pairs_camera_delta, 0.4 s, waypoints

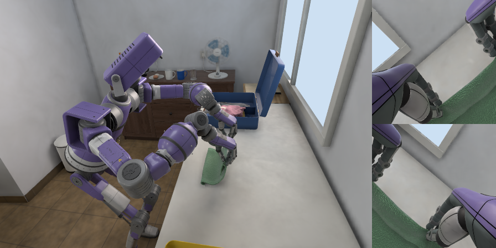R 166 144 882, 13 87 48, 99 -8 -11, 0, tips 15 38 124, 21 52 126, 4 51 126, -13 47 122. L 200 64 1018, 13 87 48, -92 -7 39, 0, tips 16 -36 125, 21 -51 126, 6 -51 125, -13 -47 122. Base. Camera 690, -7 -87 -49

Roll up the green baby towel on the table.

R: position x=+45 y=+25 z=+3 rotation rx=+0.3 ry=-0.9 rz=+1.5 thumb thumb_x=+5 thumb_y=+36 thumb_z=-19 index index_x=-3 index_y=-22 index_z=-11 middle middle_x=+1 middle_y=-12 middle_z=-6 ring ring_x=+0 ring_y=+1 ring_z=+0 | L: position x=+45 y=+25 z=+3 rotation rx=+0.5 ry=-1.1 rz=+1.9 grip=-1 thumb thumb_x=+4 thumb_y=-38 thumb_z=-20 index index_x=-3 index_y=+24 index_z=-12 middle middle_x=-1 middle_y=+11 middle_z=-6 ring ring_x=+0 ring_y=+0 ring_z=+0 | base forward=+0 left=+0 turn_left=+0.0
